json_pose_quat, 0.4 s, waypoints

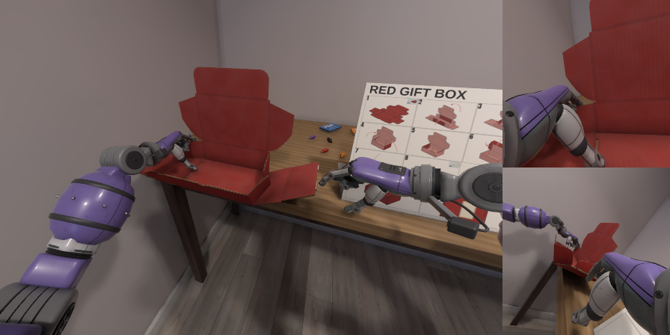R 547 -156 58, 28 42 -86, 49 71 50, 43, tips 15 6 125, 15 86 126, 6 44 73, -10 40 65. L 727 249 42, 51 -46 -73, -86 -19 -48, 64, tips 16 8 122, 15 -97 126, 6 -44 74, -10 -40 66. Base. Head 6 34. Camera 213 9 350, 82 8 -56, 10 -100 0
{"right": {"position": [0.547, -0.156, 0.058], "rotation": [0.077, 0.285, 0.922, 0.249], "gripper": 0.043, "thumb": [0.015, 0.006, 0.125], "index": [0.015, 0.086, 0.126], "middle": [0.006, 0.044, 0.073], "ring": [-0.010, 0.040, 0.065]}, "left": {"position": [0.727, 0.249, 0.042], "rotation": [0.006, -0.677, 0.636, -0.369], "gripper": 0.064, "thumb": [0.016, 0.008, 0.122], "index": [0.015, -0.097, 0.126], "middle": [0.006, -0.044, 0.074], "ring": [-0.010, -0.040, 0.066]}, "base": [0.000, 0.000, 0.000], "head": [0.099, 0.600]}

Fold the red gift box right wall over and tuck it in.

{"right": {"position": [0.550, -0.156, 0.058], "rotation": [0.077, 0.285, 0.923, 0.248], "gripper": 0.050, "thumb": [0.015, 0.001, 0.124], "index": [0.015, 0.091, 0.126], "middle": [0.006, 0.044, 0.074], "ring": [-0.010, 0.040, 0.066]}, "left": {"position": [0.730, 0.247, 0.030], "rotation": [0.006, -0.678, 0.637, -0.366], "gripper": 0.060, "thumb": [0.011, 0.007, 0.122], "index": [0.015, -0.091, 0.127], "middle": [0.006, -0.043, 0.075], "ring": [-0.010, -0.040, 0.067]}, "base": [0.001, 0.000, 0.000]}
